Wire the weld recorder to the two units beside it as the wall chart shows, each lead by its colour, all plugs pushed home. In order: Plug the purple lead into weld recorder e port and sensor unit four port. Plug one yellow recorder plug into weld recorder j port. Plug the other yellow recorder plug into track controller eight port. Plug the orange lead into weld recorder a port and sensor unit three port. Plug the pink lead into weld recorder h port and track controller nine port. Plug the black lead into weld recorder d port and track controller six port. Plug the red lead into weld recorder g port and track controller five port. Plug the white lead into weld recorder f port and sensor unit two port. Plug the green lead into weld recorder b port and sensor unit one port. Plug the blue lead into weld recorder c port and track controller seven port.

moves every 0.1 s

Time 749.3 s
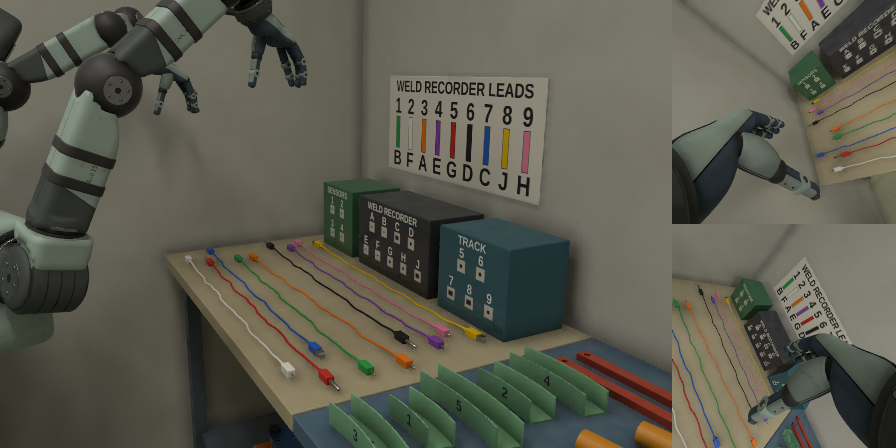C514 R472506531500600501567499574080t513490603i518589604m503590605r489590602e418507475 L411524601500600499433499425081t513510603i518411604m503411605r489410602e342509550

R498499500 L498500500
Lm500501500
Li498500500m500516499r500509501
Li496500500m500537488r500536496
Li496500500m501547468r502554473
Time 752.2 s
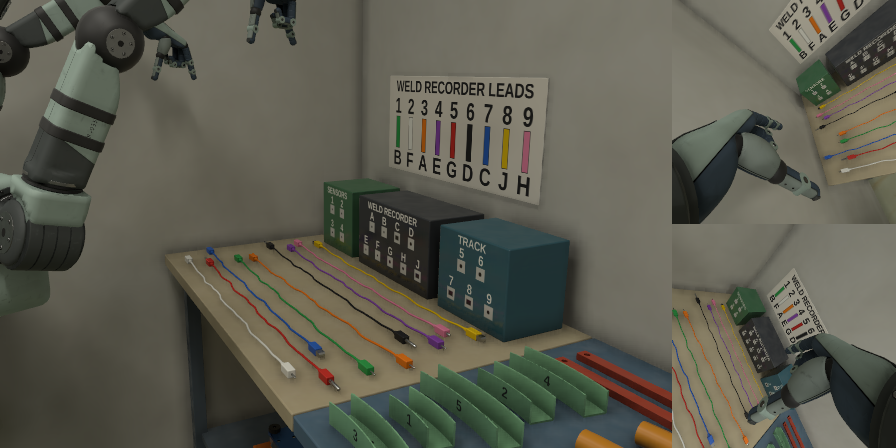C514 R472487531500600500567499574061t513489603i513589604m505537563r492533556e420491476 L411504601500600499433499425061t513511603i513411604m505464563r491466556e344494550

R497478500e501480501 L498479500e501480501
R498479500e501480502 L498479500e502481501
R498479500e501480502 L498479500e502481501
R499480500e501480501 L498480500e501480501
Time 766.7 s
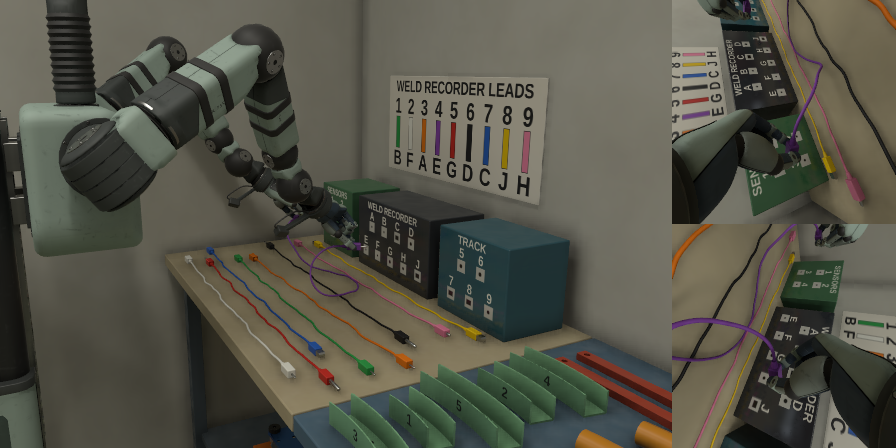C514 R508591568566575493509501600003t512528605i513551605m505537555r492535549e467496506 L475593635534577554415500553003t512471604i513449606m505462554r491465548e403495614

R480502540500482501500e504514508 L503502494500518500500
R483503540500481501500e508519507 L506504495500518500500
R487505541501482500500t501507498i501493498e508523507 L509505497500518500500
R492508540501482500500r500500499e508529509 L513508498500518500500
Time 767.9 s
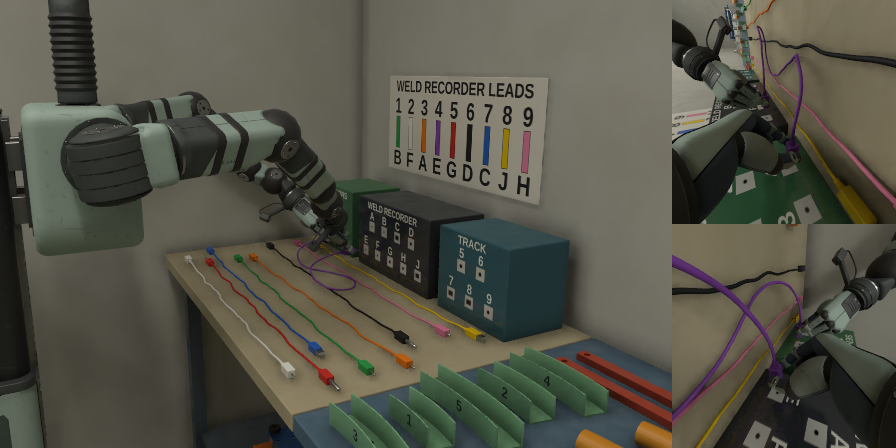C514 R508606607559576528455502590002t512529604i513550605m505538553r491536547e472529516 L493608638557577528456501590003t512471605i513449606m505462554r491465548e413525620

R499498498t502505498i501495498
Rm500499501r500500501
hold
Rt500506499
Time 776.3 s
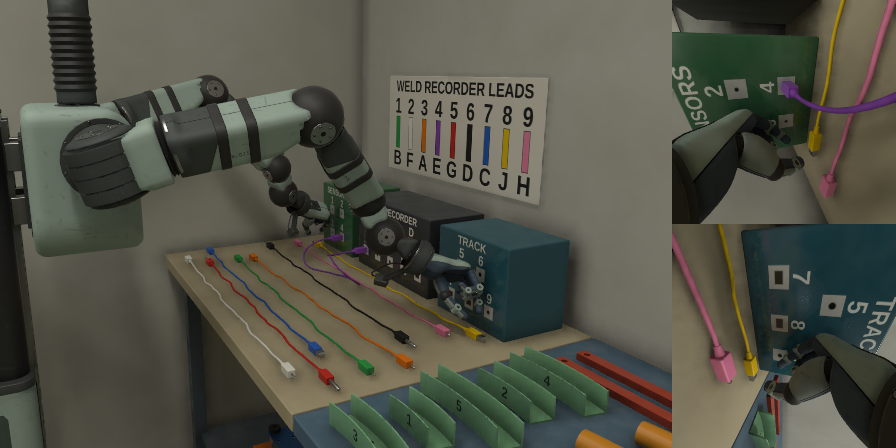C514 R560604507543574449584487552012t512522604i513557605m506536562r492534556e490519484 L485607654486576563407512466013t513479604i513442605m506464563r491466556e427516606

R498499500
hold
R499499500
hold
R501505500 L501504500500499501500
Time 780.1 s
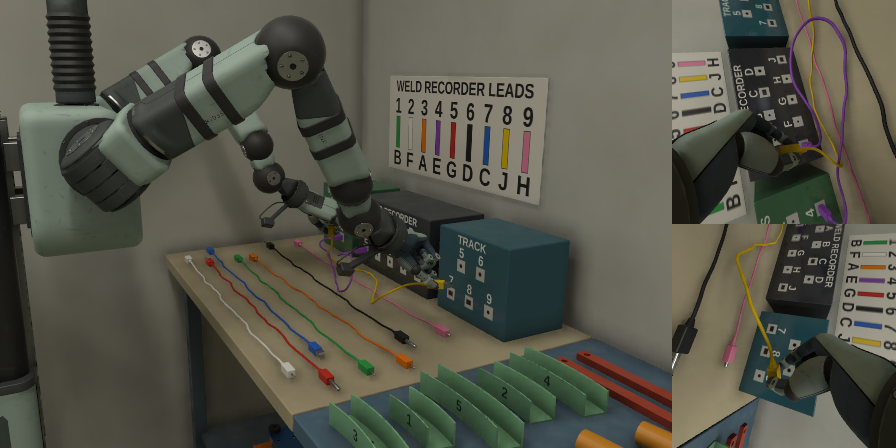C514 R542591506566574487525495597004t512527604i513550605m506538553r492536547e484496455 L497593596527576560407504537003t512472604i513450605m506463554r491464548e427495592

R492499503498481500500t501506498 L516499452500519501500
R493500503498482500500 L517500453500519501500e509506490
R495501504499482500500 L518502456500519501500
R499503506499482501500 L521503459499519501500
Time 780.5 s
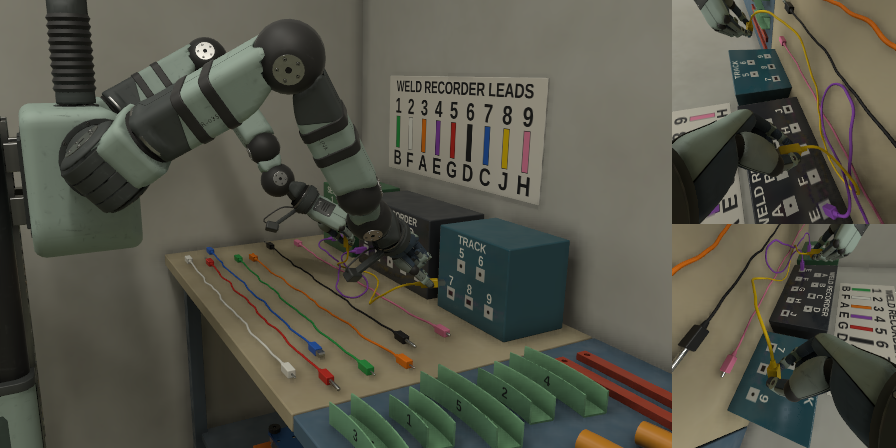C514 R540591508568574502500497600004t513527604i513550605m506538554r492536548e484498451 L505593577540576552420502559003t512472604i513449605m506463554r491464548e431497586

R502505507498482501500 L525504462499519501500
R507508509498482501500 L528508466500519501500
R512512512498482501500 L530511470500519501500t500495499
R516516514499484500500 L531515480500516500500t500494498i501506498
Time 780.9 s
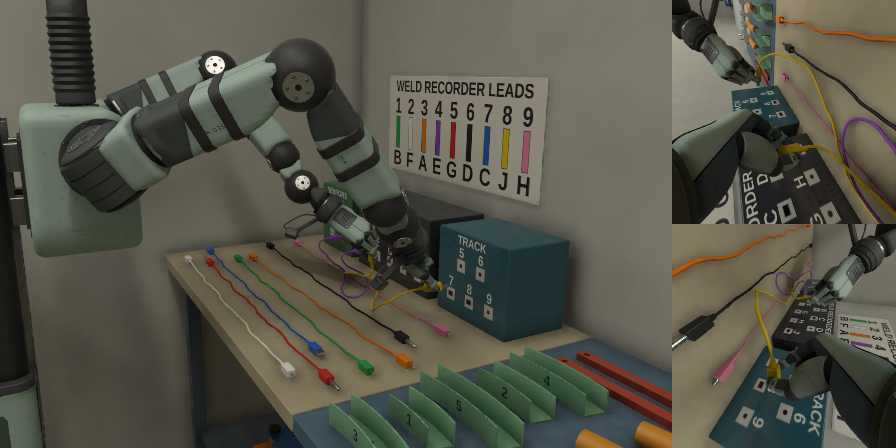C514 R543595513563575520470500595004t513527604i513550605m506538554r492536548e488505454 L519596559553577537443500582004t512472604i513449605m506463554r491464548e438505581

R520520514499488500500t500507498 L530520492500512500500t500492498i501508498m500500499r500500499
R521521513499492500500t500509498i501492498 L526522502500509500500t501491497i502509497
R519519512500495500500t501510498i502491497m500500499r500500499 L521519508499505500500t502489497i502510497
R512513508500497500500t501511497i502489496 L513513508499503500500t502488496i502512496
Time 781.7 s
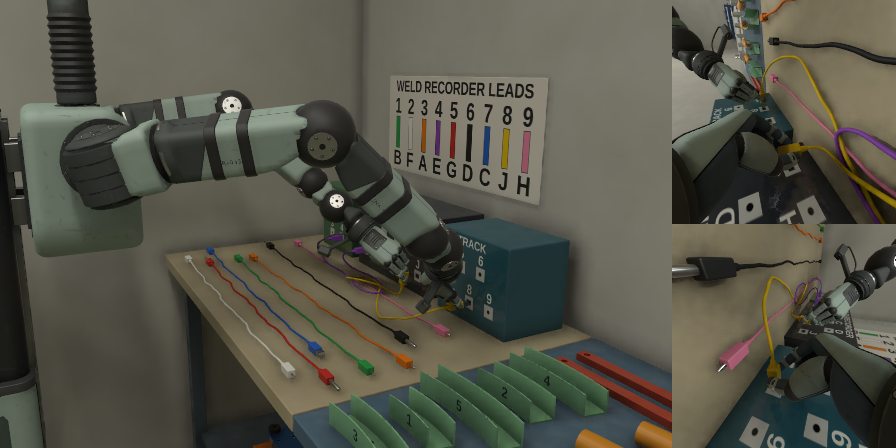C514 R554606519559576528456501590004t513527604i513550605m506538553r492536547e494523461 L533607559557577528456500590003t511471604i513449605m506463553r491463547e444523579

Lr500501501
hold
L499499502t502495499m500500501r500501501
L498499503
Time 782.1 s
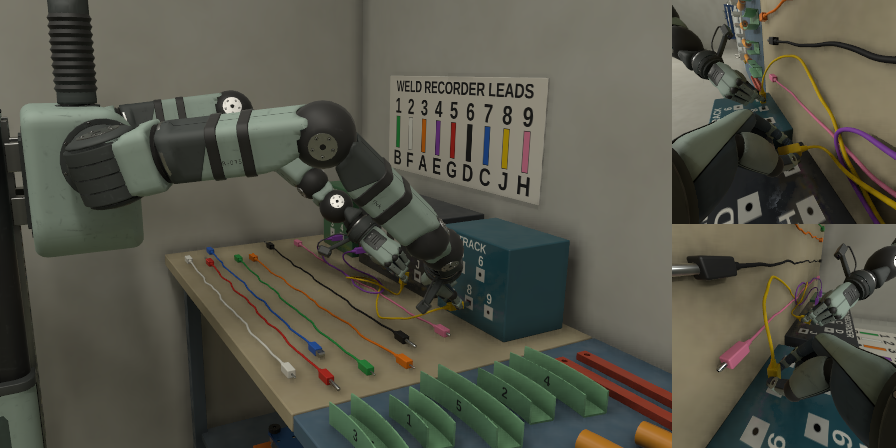C514 R554606520559576528456501590004t513527604i513550605m506538554r492536548e494523461 L533608559557577528456500590004t511472604i513449605m506463554r491464548e444523579

hold
R498499501
hold
hold
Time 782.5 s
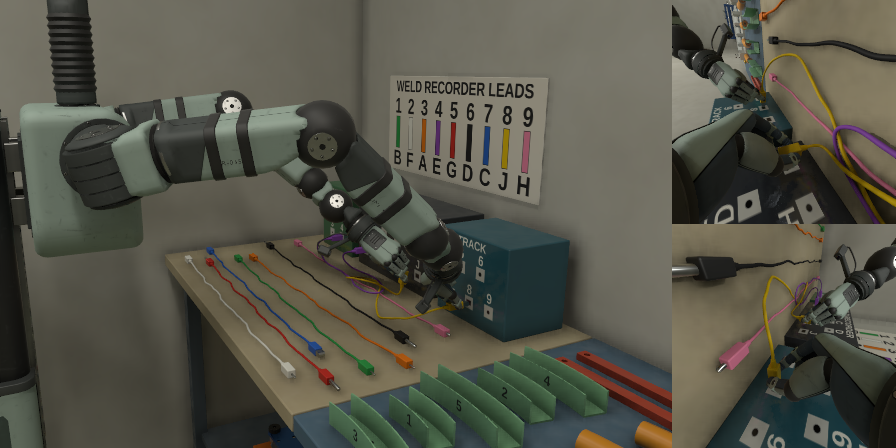C514 R554606520559576528456501590004t513527604i513550605m506538554r492536548e494523461 L533608560557577528456500590004t512472604i513449605m506463554r491465548e443523580

hold
hold
hold
L490493496
L481487492
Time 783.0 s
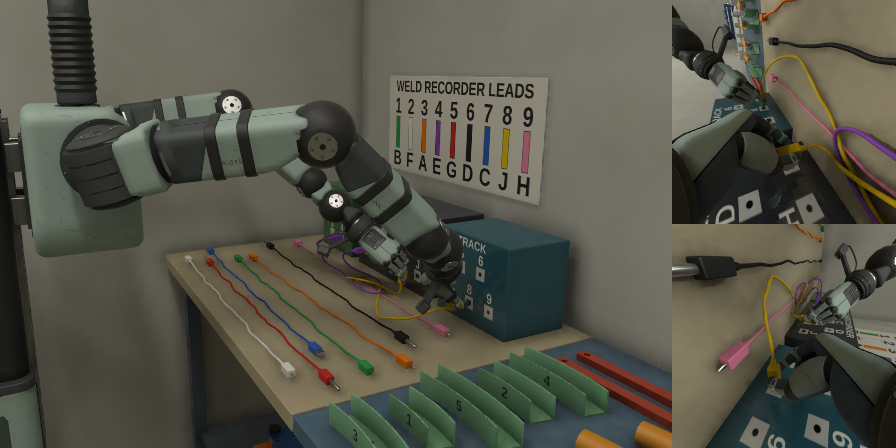C514 R554606520559576528456501590004t513527604i513550605m506538554r492536548e494523461 L532607559557577528456500590004t512472604i513449605m506463554r491465548e443521580

R498498500 L471485490500498500500e492473504
L462487488500495500500e491472504
L456493488500491500500t500493498i501506499e491474500
L453499488500489500500t500492497i501507498m500500499r500499499e493479497
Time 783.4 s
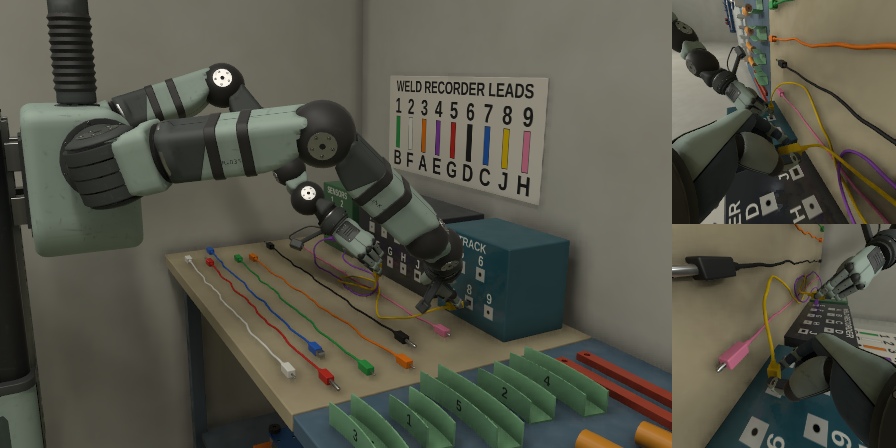C514 R554606520559576528456501590004t513527604i513550605m506538554r492536548e494523461 L517602554555577532449500586004t512472604i513449605m506463554r491465548e439508581

L452502489500489500500t501490497i502509497
L452502490500489500500t501490497i502511496
L452502489500488500500t502488496i502512496
L452503488500488501500
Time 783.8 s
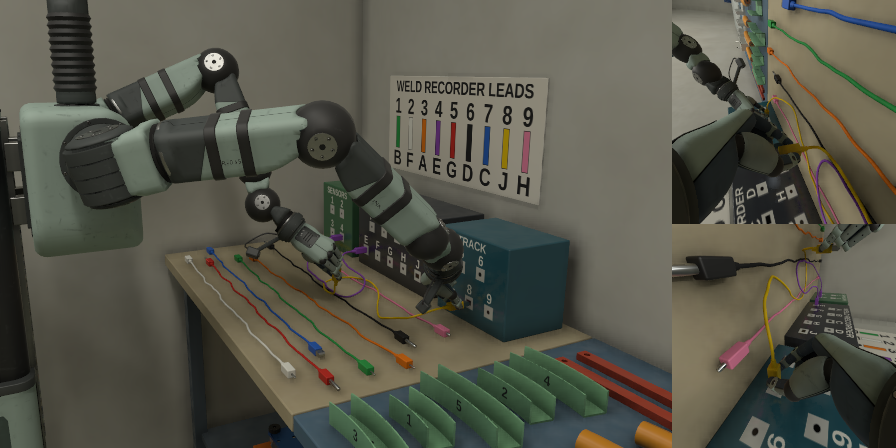C514 R554606520559576528456501590004t513527604i513550605m506538554r492536548e494523461 L496603549549577541435501576003t511471604i514450605m506463553r491464547e437502577

L451503488500488501500t502487496i502512496
L454504490501488500500e510509473
L465511492501491500500e514525481
L477519494500494500500e516538494
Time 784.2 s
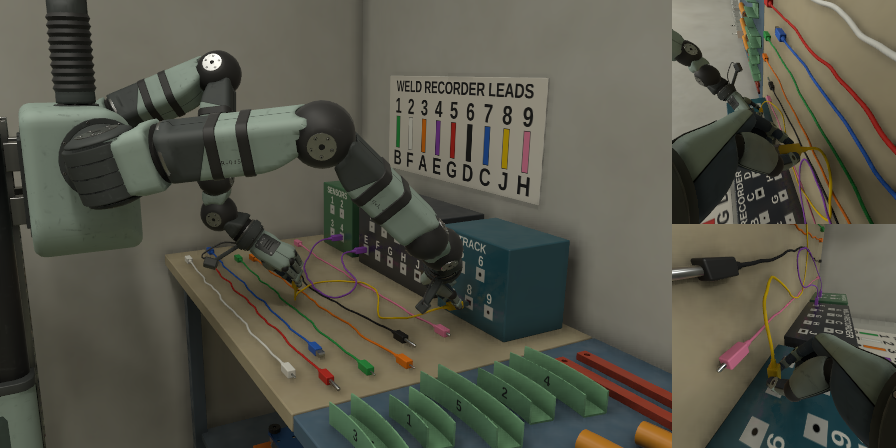C514 R554606519559576528456501590004t513527604i513550605m506538554r492536548e494523461 L477605545541577549424500565002t511471604i515450605m506463553r491464547e441506568

L488520498e512537504
L495518500t502492498i500509497m500499499r500500499e507530510
L497516501t503491497i500510496e504523511
L498515501t504489497i501512496e503519509
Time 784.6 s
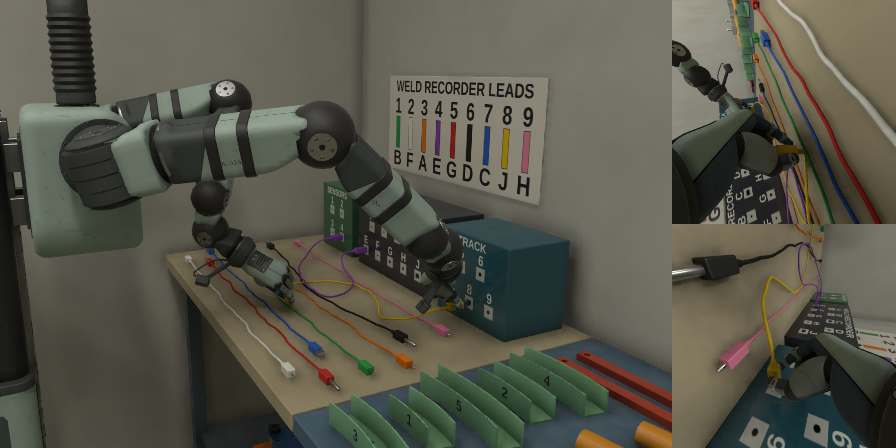C514 R554606520559576528456501590004t513527604i513550605m506538554r492536548e494523461 L474613544540577549422500563003t510471604i513450605m506462553r491464547e445519571

L498510502t505487496e501511507
Lt504486496i502512496
hold
Lt501492497i501507497
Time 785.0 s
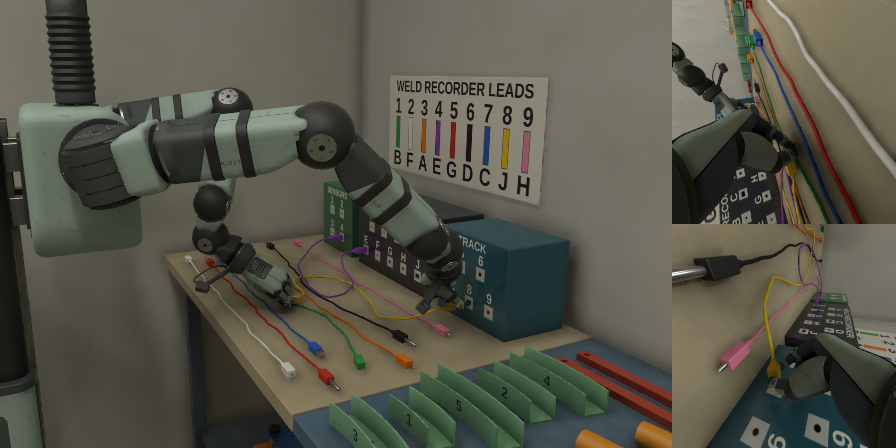C514 R554606520559576528456501590004t513527604i513550605m506538554r492536548e494523461 L474616544540577550422500563000t512465602i514457603m506462552r491464546e445522573

hold
Lt500503502i499496502m499502510r500503509
L497499498t500501502i499498502
L497499498t501500502
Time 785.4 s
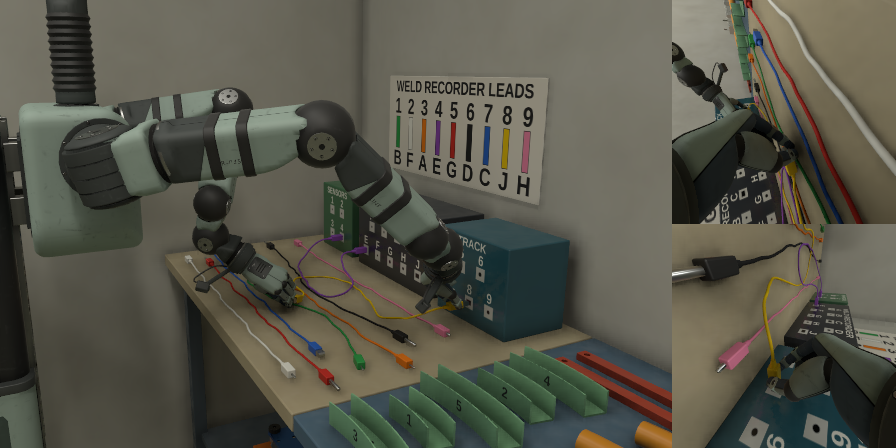C514 R554606520559576528456501590004t513527604i513550605m506538554r492536548e494523461 L474616544540577550422500563000t512466603i514455604m505464557r491466551e445522573

Lt501497501i500502501
L498499499t501497500i501504500
Lt501495498i501505498
Lt501488496i502511496m500500498r500499498
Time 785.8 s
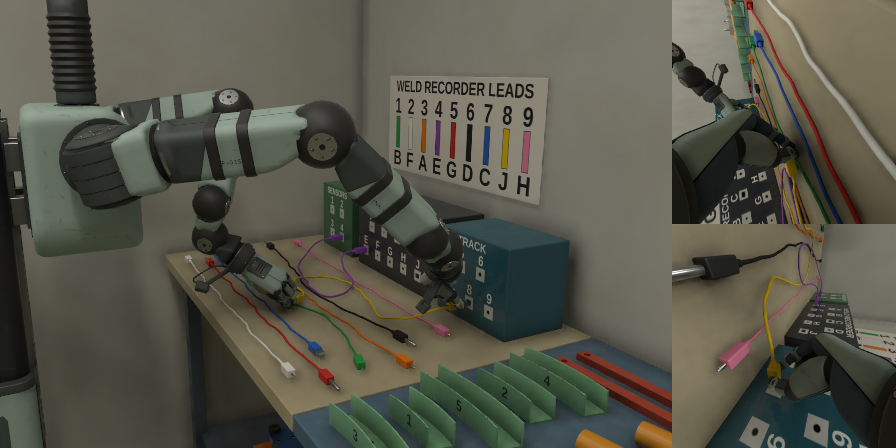C514 R554606520559576528456501590004t513527604i513550605m506538554r492536548e494523461 L474616544540577550422500563000t512465605i514455606m505464562r491467555e445522572

L498497500t501492498i501507498m500500497r500500497
L497487499t500497499i500502499m500500498r500500498
L497477498500502500500t500508500i499494500m500500501r500500501
L496480500500508501500t500514500i498485501m500500503r500500502
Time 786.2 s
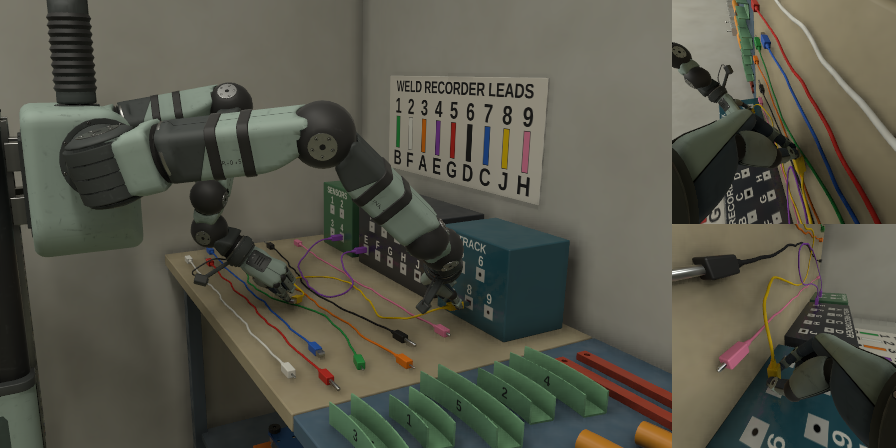C514 R554606520559576528456501590004t513527604i513550605m506538554r492536548e494523461 L474610543540577549423500564000t512466605i514456606m505464560r491466553e444518573

L496488502500514501500t501513500i499486500r500500502e483478539
L498493503499516500500t500509500e481484542
L499496503499516500500e482489536
L500498503499517501500t500501500e483496532
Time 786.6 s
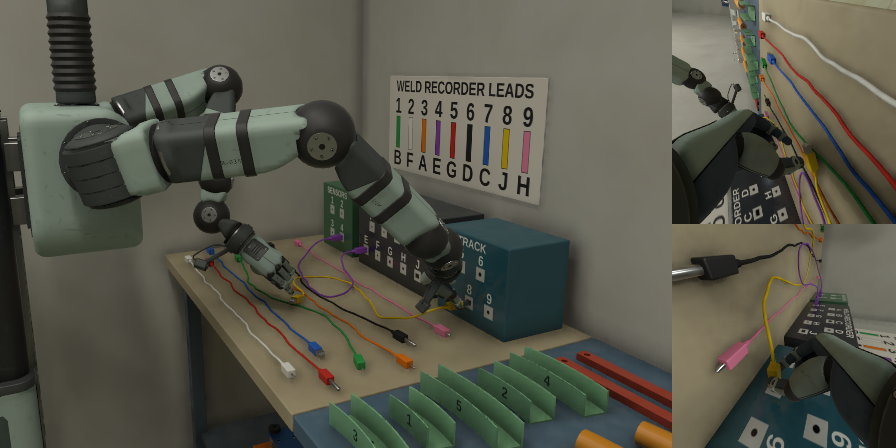C514 R554606520559576528456501590004t513527604i513550605m506538554r492536548e494523461 L473607544549578539438499579012t512479605i513444606m505463563r491466555e437510588

L500498503499518501500
L500498503499519500500
L500499504499519500500
L500500505499519500500
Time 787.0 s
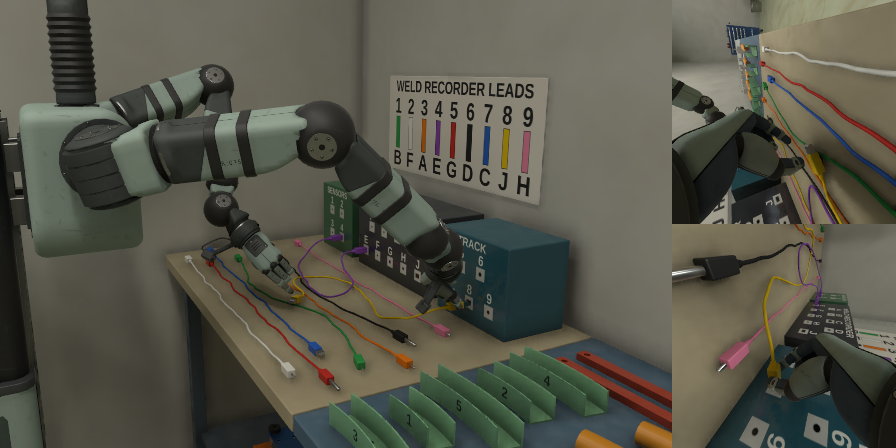C514 R554606520559576528456501590004t513527604i513550605m506538554r492536548e494523461 L474607544556579526459499591013t512479605i513443606m505463563r491466555e431510599

Rt500506499 L500499505499519500500
L500499504500519501500
L500500504500519501500
L500500504500518501500
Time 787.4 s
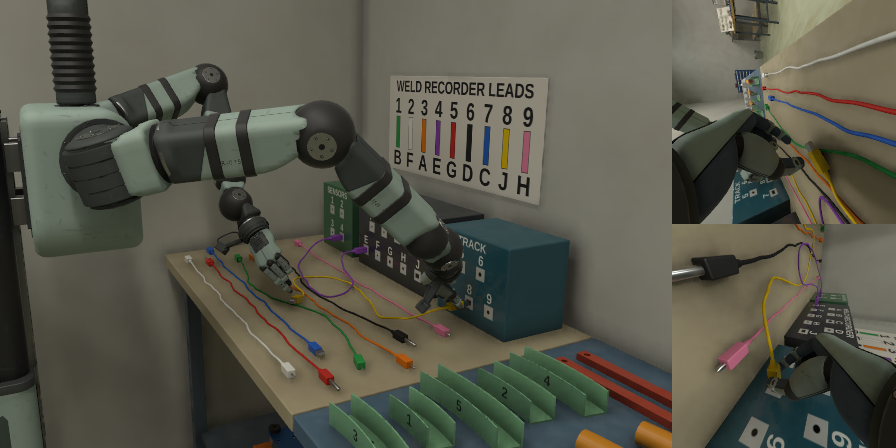C514 R554606520559576528456501590004t512527604i513550605m506538554r492536548e494523461 L475606546561579506490500600013t513479605i513443606m505463563r491466555e427509603

L500500504500518501500
L501499504500519501500
L501500504500519501500
L501500504500518501500
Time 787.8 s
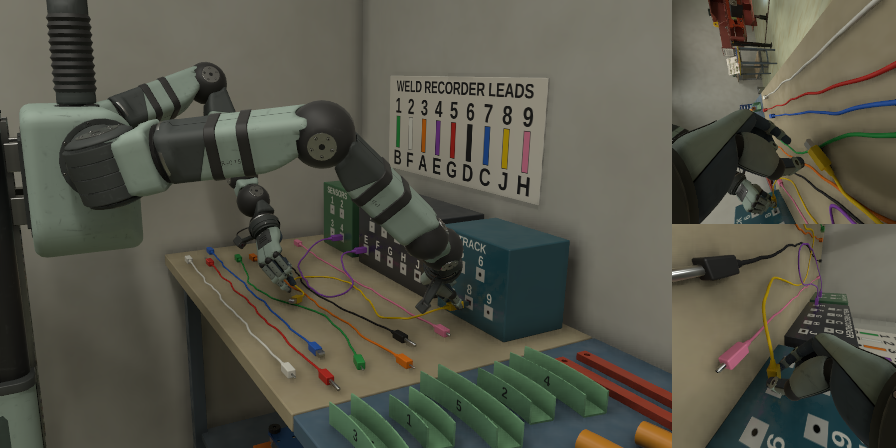C514 R554606520559576528456501590004t512527604i513550605m506538554r492536548e494523461 L476606547559580489519500598013t513479605i513443606m505463563r491466555e427509603

L500500504500518501500
L500500503500519501500
L501499503500519501500
L501499503501518501500
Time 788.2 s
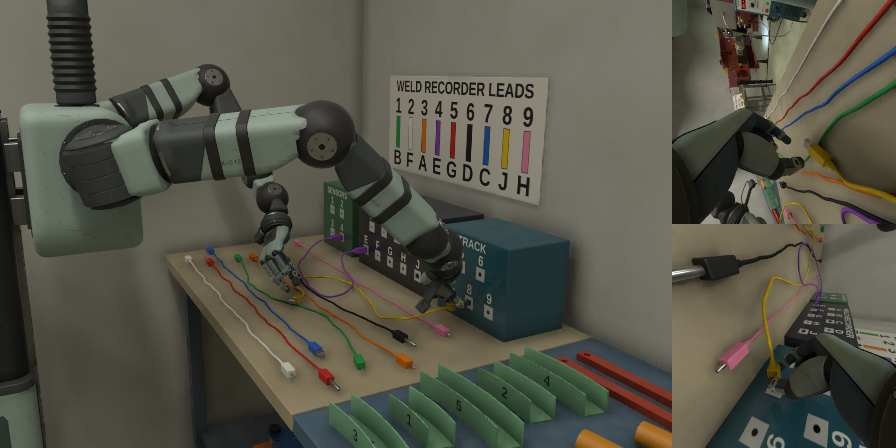C514 R554606520559576528456501590004t512527604i513550605m506538554r492536548e494523461 L476607548554580474543500590013t513479605i513443606m505463563r491466555e429510601

L501499503501518501500
L501499503501518501500
L501500503500519501500
L501500503500519501500
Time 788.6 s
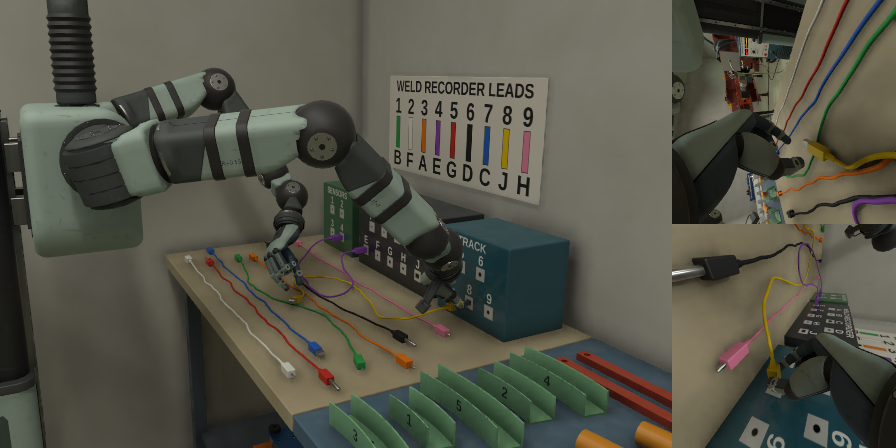C514 R554606520559576528456501590004t512527604i513550605m506538554r492536548e494523461 L477607549542582460569500573013t513479605i513443606m505463563r491466555e433513597

L502499503501518500500
L502500503501518500500
L501499503501518500500
L501499502501518500500
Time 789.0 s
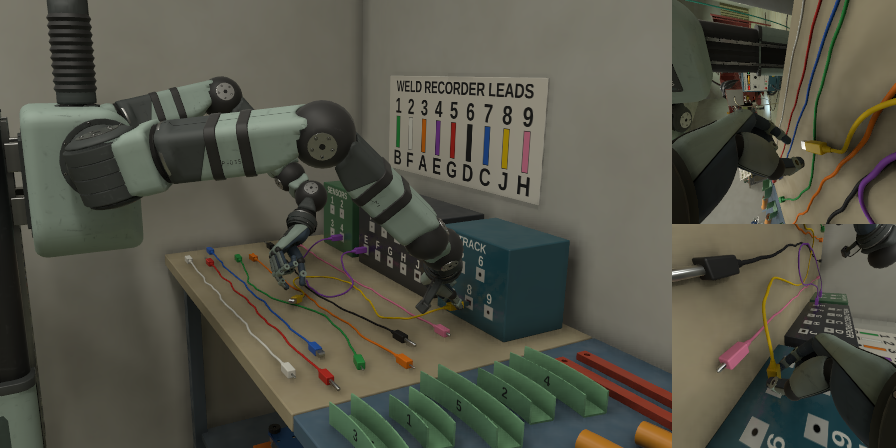C514 R554606520559576528456501590004t512527604i513550605m506538554r492536548e494523461 L478607550529582451586500551013t513479605i513443606m505463563r491466555e437517592

L502499502501518500500
L501500502500519500500
L501499502500519500500e511524486
L501499502501518501500
